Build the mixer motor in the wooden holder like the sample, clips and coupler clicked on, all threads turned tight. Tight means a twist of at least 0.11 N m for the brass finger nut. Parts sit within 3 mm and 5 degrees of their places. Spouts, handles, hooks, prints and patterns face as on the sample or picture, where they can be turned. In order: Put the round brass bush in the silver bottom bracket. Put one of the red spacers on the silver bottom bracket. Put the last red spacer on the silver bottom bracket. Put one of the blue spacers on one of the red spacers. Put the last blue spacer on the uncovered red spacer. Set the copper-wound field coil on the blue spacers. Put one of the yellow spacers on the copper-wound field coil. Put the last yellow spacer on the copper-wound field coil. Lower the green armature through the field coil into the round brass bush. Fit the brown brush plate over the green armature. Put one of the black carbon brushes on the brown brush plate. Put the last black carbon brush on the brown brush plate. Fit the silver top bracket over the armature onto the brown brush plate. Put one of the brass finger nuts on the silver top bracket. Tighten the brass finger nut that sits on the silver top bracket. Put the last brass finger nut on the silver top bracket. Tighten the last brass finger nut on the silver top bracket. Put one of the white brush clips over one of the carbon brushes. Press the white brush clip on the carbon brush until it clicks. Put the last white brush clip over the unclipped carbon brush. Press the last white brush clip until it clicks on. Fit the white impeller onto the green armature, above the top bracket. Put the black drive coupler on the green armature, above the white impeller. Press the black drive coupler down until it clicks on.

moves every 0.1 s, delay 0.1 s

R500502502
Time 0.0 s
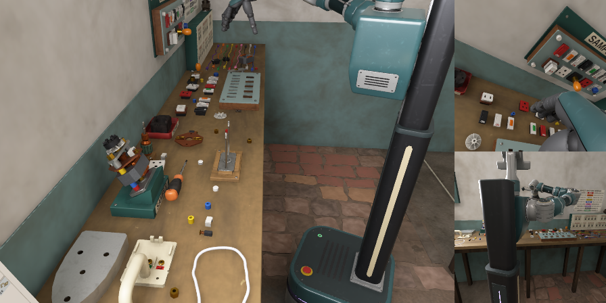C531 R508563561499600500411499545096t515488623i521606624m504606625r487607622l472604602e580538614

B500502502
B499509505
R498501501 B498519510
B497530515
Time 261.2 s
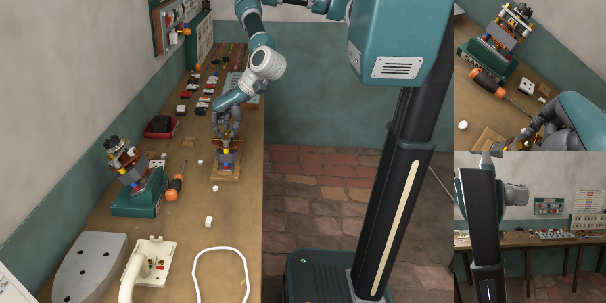C531 R496613461500600500400500499007t514531624i516562625m507543568r491540561l479540555e513527532

R501499498500444500500
R501499499500446500500t501500500l500500504e514474521
R500499499499455500500t500505500i500495500
R500499499499469500500t500504499i500495499e505481497
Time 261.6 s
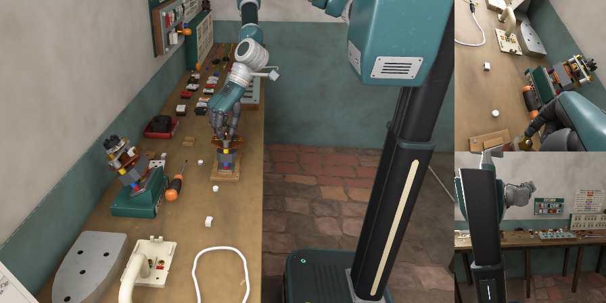C531 R497613461500600500431500428009t515530624i516564626m507543574r490541565l478539560e519518545

R500499498499495499500t501509498i501491497m500500498r500500498l501500498
R501500499500524499500t501513496i502487496m500500497r500500497
R501500500500543500500t501515495i502488496m500500497l501501497
R500500499500551501500m500500497r500500497
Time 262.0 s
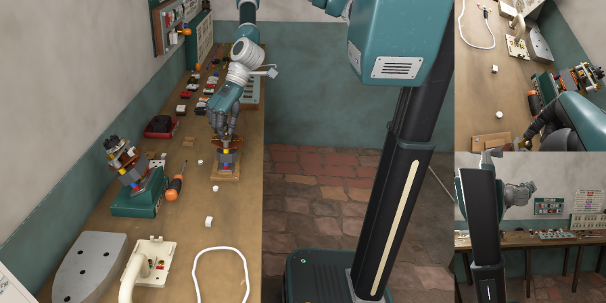C531 R497613461501600500426500432002t515535624i516560625m507544572r490541563l479539558e519518547

R500500499500555500500t502513496m500500497r500500497l501500498
R500500499500556500500m500500497l500500498e485519460
R500500499501556500500m500500497r500500497l500500498
R501499499501556500500
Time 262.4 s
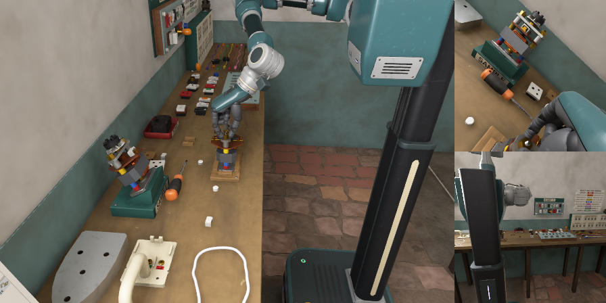C531 R497613461501600498400501506002t515534624i516559625m507544568r490540561l479540555e514530538

R501500500501556500500m500500497r500501497l500501498
R501500500501556500500e495514460
R501499500501552500500t501509498i501492498r500500499
R501499499501538500500t500502500i500498500m500500501r500499501l500499501e499505477
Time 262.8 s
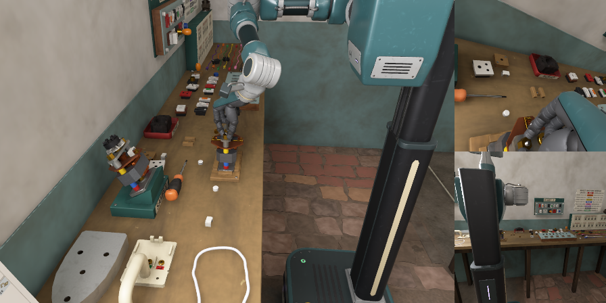C531 R496613461500600499437501578003t515534624i516559625m507544565r490541558l478541553e510538521

R502500500501522500500t500499500i500501500m500500502
R502500500500510501500t500499500i500501500
Rt500498499i500502499
Rt500498500i500502500
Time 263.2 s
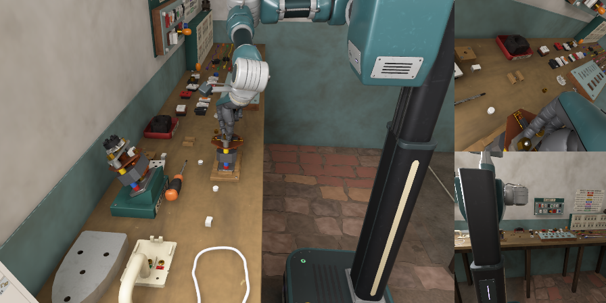C531 R497613461499600499463501593005t514532624i516561625m507544567r490540559l478540554e510540514

Rt500497500i499503500
R500500499500493500500m500500501r500500502l501500501
R500500499501473500500m500499503r500500503l501499502e500483508
R500500500501454500500i500501500r500500503l501499502
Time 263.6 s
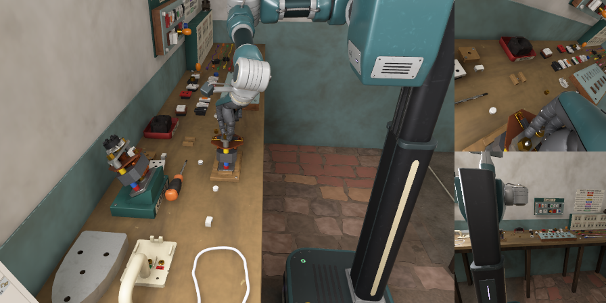C531 R496613461499600499455501589010t514529624i515564625m507544568r490540560l478540554e510540515

R501499500500446500500m500500502l500500502
R501499500500445500500m499500502r500500502
R501499500500445500500t501499500m499500502r500500502l500500502
R501499499500451500500m500500502r500500502e509490541
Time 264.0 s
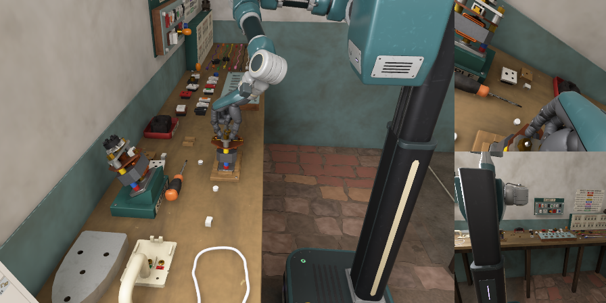C531 R496613461500600500405500530010t514529624i515565625m506543571r490540563l478539557e511529525

R501498499500470500500m500500502r500500502l501500502
R501499499499487500500m500500502r500500502
Ri500501500m500501502
Rl500500501
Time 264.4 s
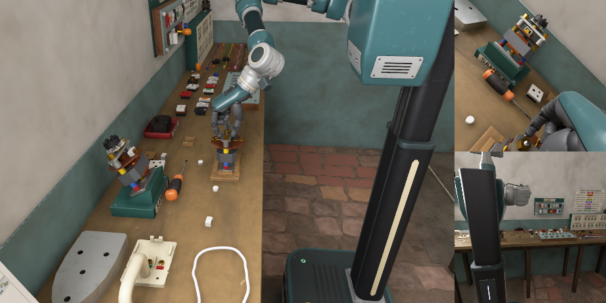C531 R497612461500600499400500491011t515528624i515565625m506543573r490540565l479539559e514526536

hold
hold
R500500500500496500500t500504500i500497500
R500500499500493500500t500505500i500496500
R500500499500495500500i500496500
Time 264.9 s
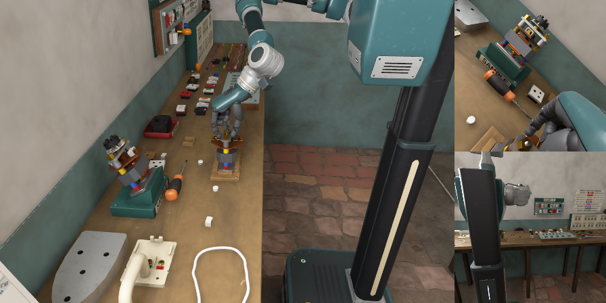C531 R496613461500600499401500489011t515529624i515566625m507544574r490540566l479539560e514526537

Rt500504500i500495500
Rt499499500i500495500
Rt500499500i501495500
R501499499t501506498i501496498
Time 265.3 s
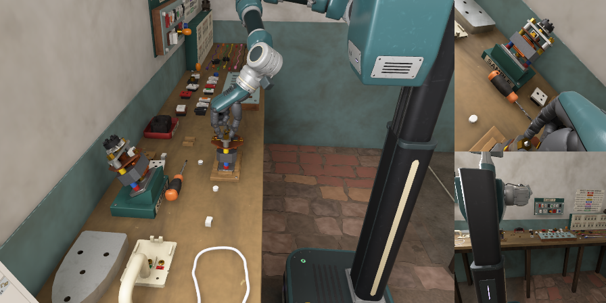C531 R496613461500600499401500485005t515532625i515560626m507544574r490540566l479539560e515525538

Rt502518495i503487495m500500498r500501498l500500498
R502500499500501500500t503527490i504478490m500500497r500500497l501500497
R501499499500508500500t503528488i504474488m500500497r500500497
R500499498501515500500m500500497r500500497l501501497
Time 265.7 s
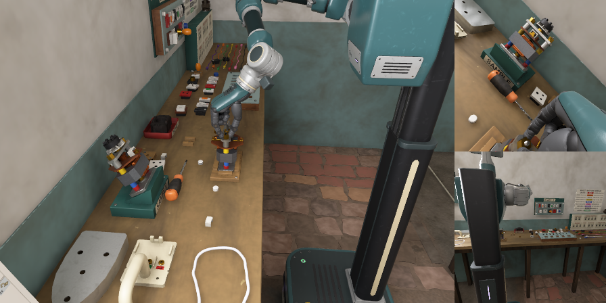C531 R497613461500600499401500487002t516535624i516559625m507544572r490540563l479539557e515526538

R500499499501518500500i505474488m500500497r500500497
R501499499500518501500m500500497r500500497l500500498
R501499499500519501500m500500497r500500497l500500498
R501499499500519500500
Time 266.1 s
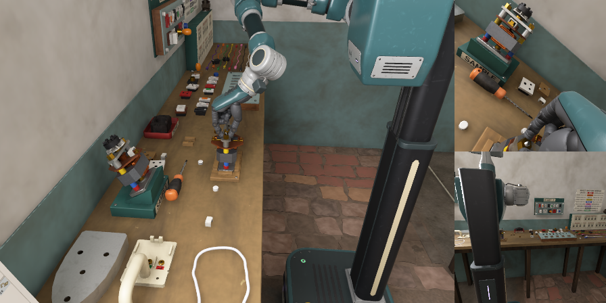C531 R496613461499600499401500513002t514535624i516558625m507544568r490540560l479540555e513528533

R501500499500519500500t506527488m500500497r500501497l500501498
R501499500500519500500
R501499500501518500500m500500497l500501498
R500500499501518500500r499501499
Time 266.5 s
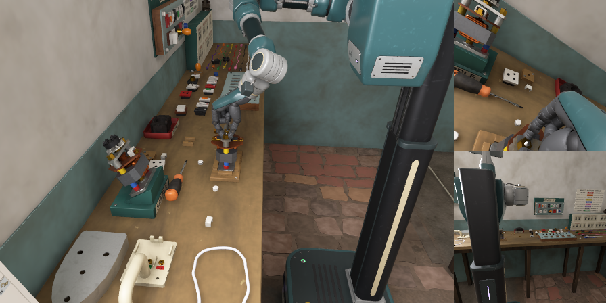C531 R496613461499600499409500541002t514535624i516558625m507544565r491541557l479541552e511531527

R500499499500519500500
R501499500500519500500m500501499r499502499l500501499
R501500500500518500500
R501499500500518500500
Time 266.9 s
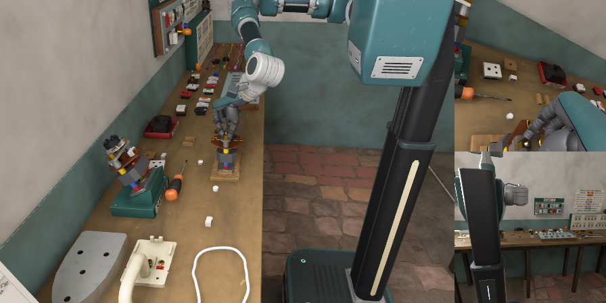C531 R496613461499600499423500564002t514535624i516558625m507545563r490542556l478542551e511534522

R501499500500518500500
R501500499500519500500
R501499500500519500500
R501499500500518500500e499501490
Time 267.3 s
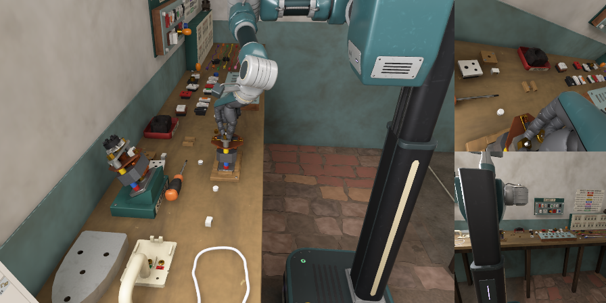C531 R496613461499600499444501583002t514535624i516558625m507545563r490543556l478542551e510538518

R501500499500518500500e500506492
R501499500501517500500
R501499500500511500500t507527488i505475488
hold
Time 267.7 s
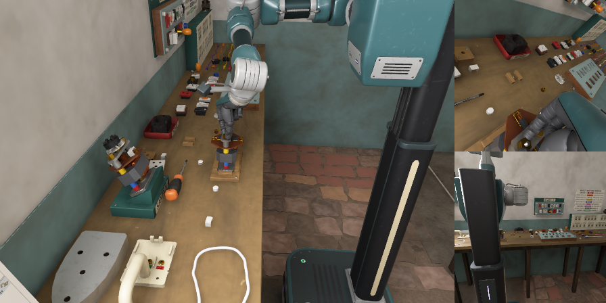C531 R497613461499600500467500594002t514534624i516558625m507545563r490543556l478542551e510541514

hold
hold
R500499499500498500500t503520493i503482493
R500499499500497500500t501506498i501495498
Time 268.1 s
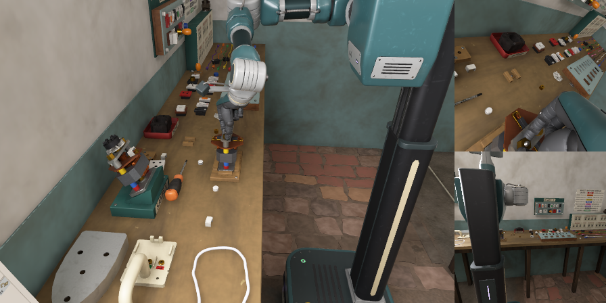C531 R497613461499600499468501595002t516534624i516558625m507545563r490543556l478542551e510541514

R500499500500497500500t500499500i500501500
Rt500499500i500501500
Rt500499500i500501500
R501500499t500499500i500502500
Rt500495500i499506500m500500502r500499502l500499501
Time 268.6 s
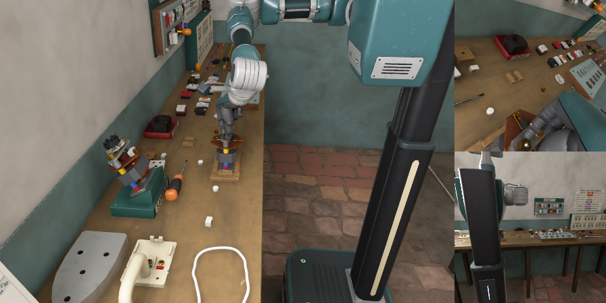C531 R496613462499600499465501594007t516531624i516560625m507545563r490543556l478542551e510541515

Rt500494500m500498504r500498504l500498504
R501500499500499500500t500499500i500502500m500499507r500499503l501498506
R501500499500482500500t499500500i500501500m499500505r500499506l501500504
R501500500500460500500t500501500m499500503l501500502e501469510
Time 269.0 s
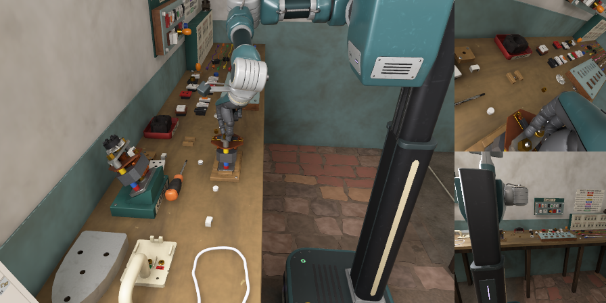C531 R496613461499600499462501592012t515527624i515565625m507544568r490541560l478540555e510541514

R501500501501449500500m500500502r500500504l500500502e502471520
R501499501501447501500m500500502r500500502
R501499500500446500500m500500502r500500502l500500502
R501499499500446500500m500500502e508486544
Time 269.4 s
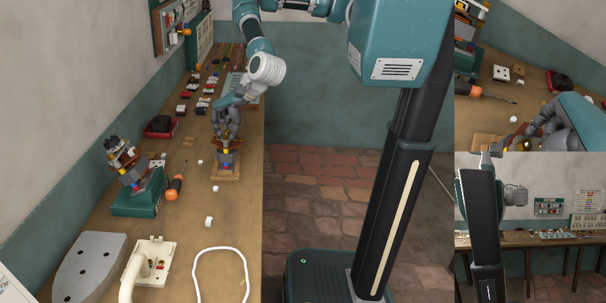C531 R496613461499600500409499541012t515528624i515566625m506544571r490541564l478540558e511530522

R501499499500446500500m500500502
R501500499500447500500m500500502r500500501l501499501
R501500499500447500500
R501500499500448500500
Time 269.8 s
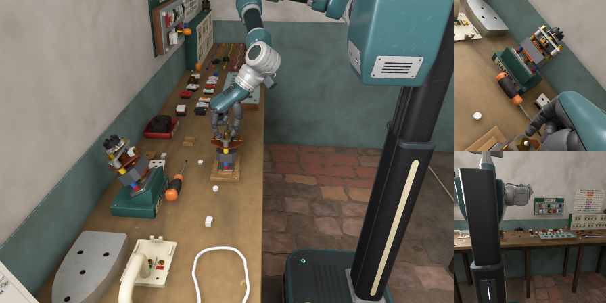C531 R497613461500600500407500463012t515528624i515566625m506543573r490541566l478539559e515524540

R499499499499462500500
R499498498498481499500e505494506
R499499498499494499500
hold
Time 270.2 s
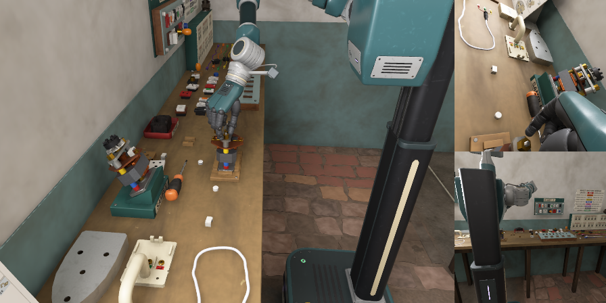C531 R497612461500600499434499425012t515528624i515566625m506543574r490541566l479539559e520518547

hold
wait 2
R501500499500501500500t500502500i500499500
Rt500505500i500496500
R501500499500501500500
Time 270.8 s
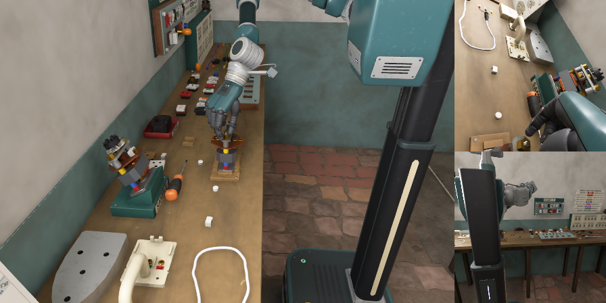C531 R496612461500600499433499425012t515528624i515566625m506543574r490541566l479539559e520518548

Rt499505500i500495500
Rt499504500i500495500
Rt500499500i501495500
R501500498t500501500i500498500
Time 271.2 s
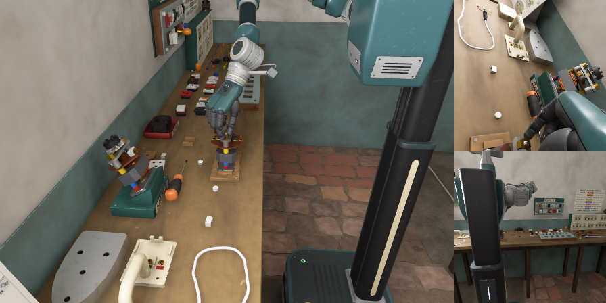C531 R496612461500600499433499426005t515533625i515561626m506543574r490541566l479539559e520518548

Rt501512496i501490496m500500499r500500499l500500499
Rt502523492i503481492m500500497r500500497l500500497
Rt504530487i505475488l501500497
R501499499500504500500m500500497r500500497
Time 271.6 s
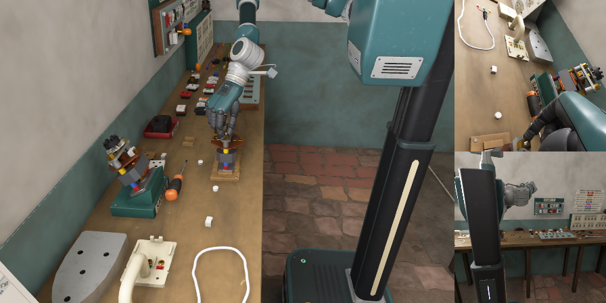C531 R496613461500600499433499426003t515534624i516558625m506544573r490540565l479539558e520519548

R501499499500511500500t503528488i505475488m500500497r500500497l501501498
R501499499500516500500m500500497l501501498
R501499499500518500500t504528488m500500497r500500497l500500498
R500499499501518501500m500500497l500500498
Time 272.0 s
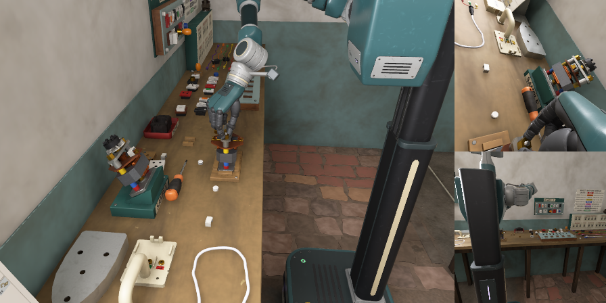C531 R496613461500600499423499436002t514535624i516558625m507544569r490540561l479540555e519522548

R500499499501518501500m500500497r500501497l500500498
R500499499500518500500
R501499499500519500500t506528488m500500497r500501498l500501498
R501499499500519500500
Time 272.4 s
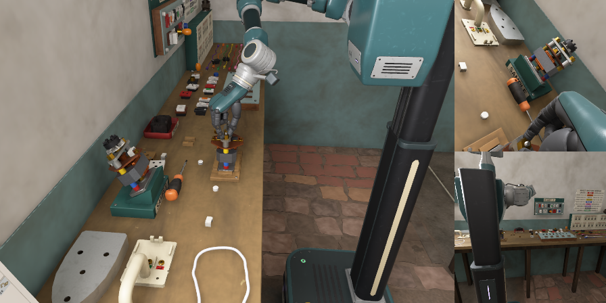C531 R496613461500600499409499459002t513535624i516558625m507544566r490541558l479540553e517526545

R501500499501518500500m500501498r500501498
R501499499501518500500
R501499499500519500500
R501500499500519500500
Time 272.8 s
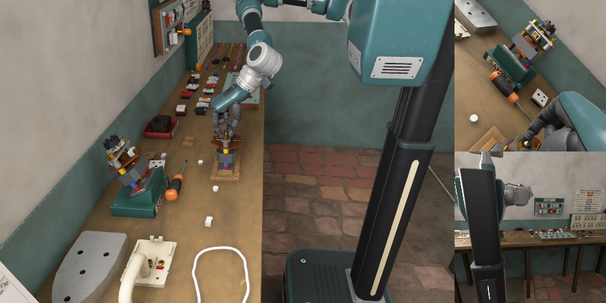C531 R496613461500600499401500486002t514535624i516558625m507545563r490542556l478541551e515529540

R501499499500518500500e496503482
R500499499501518500500
R500499499501518500500
R501499499500515500500
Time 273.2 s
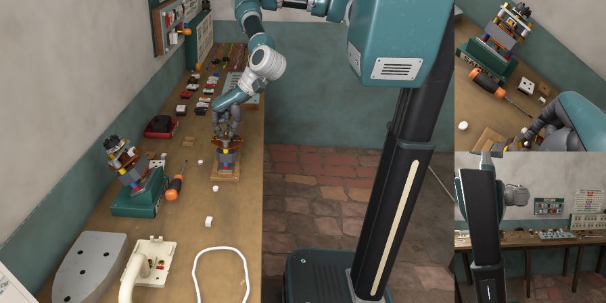C531 R496613461500600499401500514002t514534624i516558625m507545563r490542556l478541551e513531533

hold
hold
hold
hold
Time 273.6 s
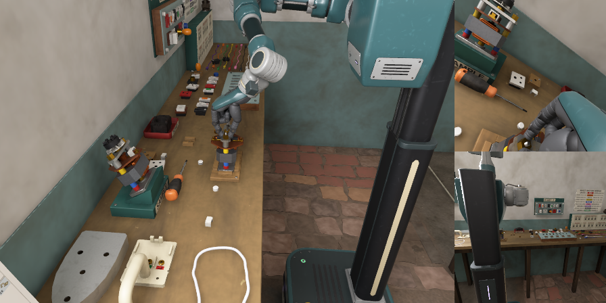C531 R496613461500600499404500527002t513535624i516558625m507545563r490542556l478541551e512532530

R501499499500498500500t505518494i503485494r500501500l500501500
R501499499500497500500t501503499i501497499r500501500l500501500
Rt500499500i500501500r500499500l500499500
R500500499501499500500t499499500i499501500r500499500l500499500
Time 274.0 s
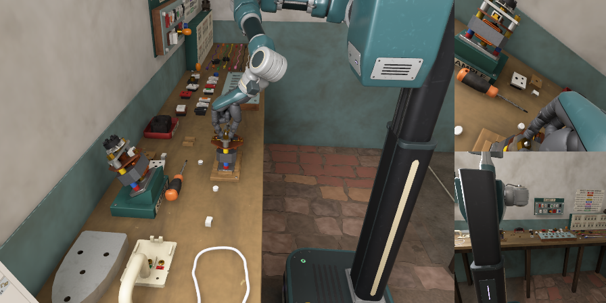C531 R496613461500600499403500524004t514533624i516559625m507545563r490543556l478542551e512532531

Rt500499500i499501500
R501500499t500498500i499502500
Rt501494500i500506500m500499503r500499502l501500501
Rm500498504r500499504l501499503
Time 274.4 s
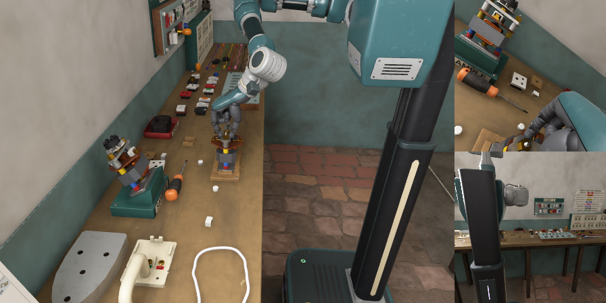C531 R496613461500600500403500524008t513531625i515561625m507545563r490542556l478541551e512532531

Rt501499500i500501500m500499507l501499506
R501499499500495500500t501501500i499500500m500500504r500500506
R501499499500489500500m500500503
R501500499500489500500i500501500m500500502r500500504l500499502
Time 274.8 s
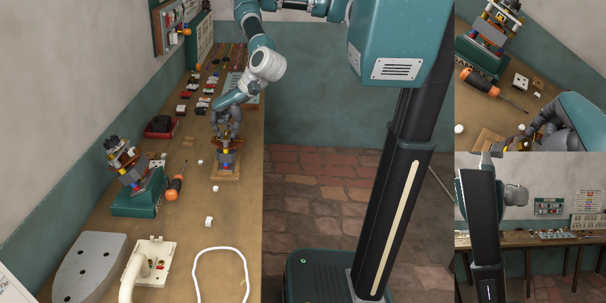C531 R496613461500600499402500519011t515528625i515565625m507543569r491540562l479539557e512532531

R500500499500492500500l500500502
Rm499500502r499500502l500500502
Rm499500502
R502500499m500500502r500500501
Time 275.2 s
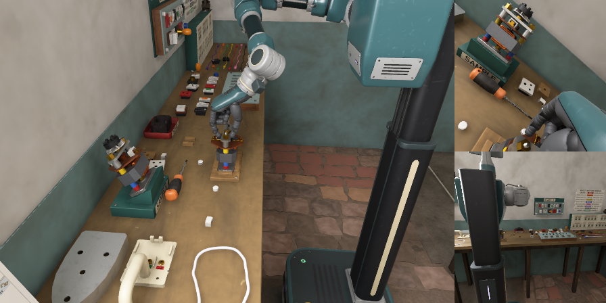C531 R496612461500600500400500509012t515528625i515566625m506543572r490540566l479539559e513530534

Rm500500502
Rt500502500i499499500m500501502
R501500499500499500500t500506500i500496500
Ri500495500
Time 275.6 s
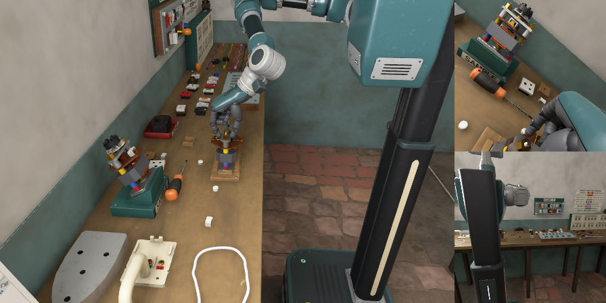C531 R496613461500600499400500509011t515529625i515566625m506543574r490540566l479539559e513530534

R501499499500499500500t500505500i500495500
R501499499t500500499i500495500
Ri501495500
Rt500504499i500497499
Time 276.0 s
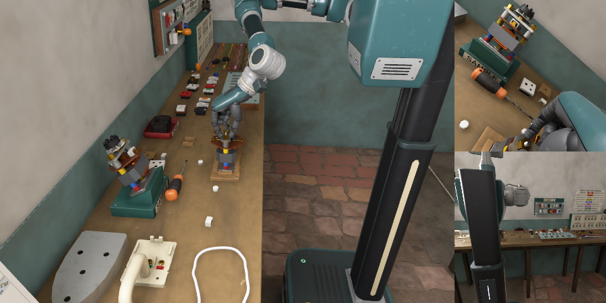C531 R496612461500600499400500508005t515532624i515560626m506544574r490540566l479539559e513530534

Rt501516496i502488495m500500498r500500498l500500499
Rt503526491i504479491m500500497r500500497l501500497
Rt503529488i505474488m500500497
R501500499500506501500m500500497r500500497l501501497
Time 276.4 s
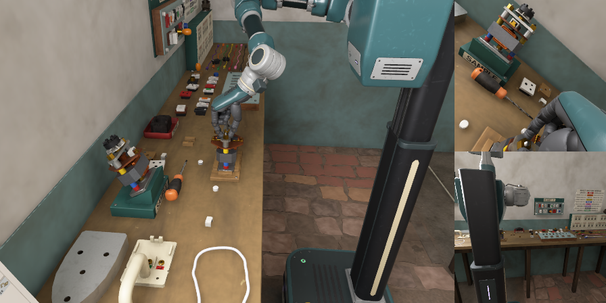C531 R496612461500600499400500508002t515535624i517559625m506544572r490540564l479539558e513530534

R501500499500514501500m500500497r500500497
R501500499500518500500t504528488m500500497l500500498
R501500499500519500500t506527488m500500497r500500497l500500498
R501500500500519500500
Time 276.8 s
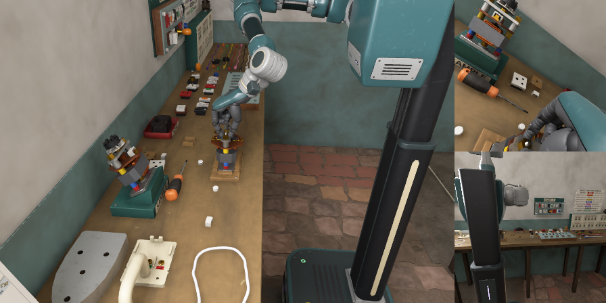C531 R496613461500600499404500528001t512535624i516558625m506544569r490540561l479540555e512532531

R501500500500518500500t508527488m500500497r500500497l500501498
R501500500500518500500
R501500500501519500500m500500497r499501498l500501498
R501500500501519500500
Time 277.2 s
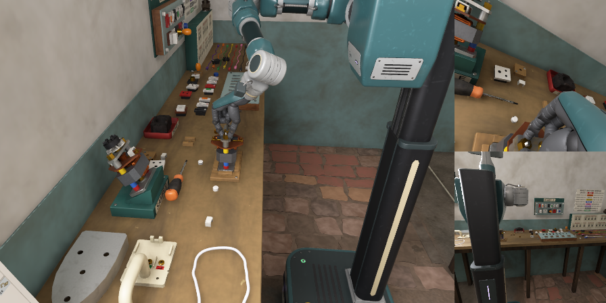C531 R496613461499600499415500553002t513535624i516558625m506544565r491540558l479541552e511535525

R501500500500518500500
R501500500500518500500t508528488m500501498r500501499l500501499
R501500500500519500500e499503490
R501500500500519500500
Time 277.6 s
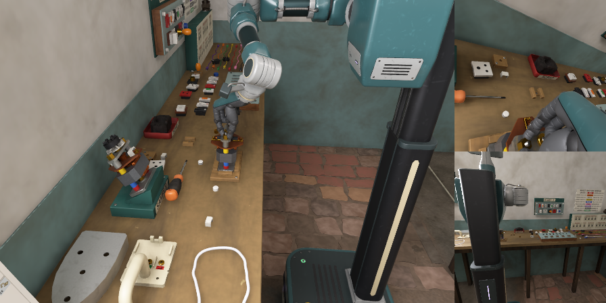C531 R496613461499600499433500574002t513535624i516558625m506545563r490542557l478542551e510539520

R501500500500519500500t508528488r500502499
R501500500500518500500
R501500500500518500500
R501500500500519500500
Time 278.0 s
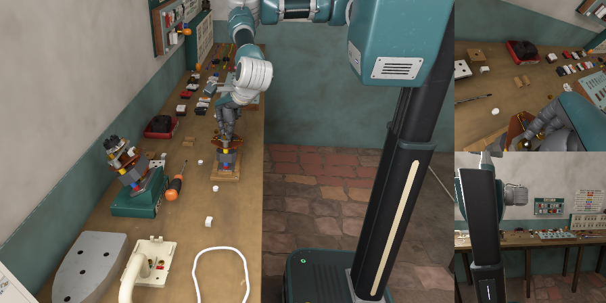C531 R496613461499600499456500590002t513535624i516558625m506545562r490543556l478542551e510541516

R502500500500518500500e501514496
R502500500500512500500
Rt509528488i504475488
R501499500500501500500
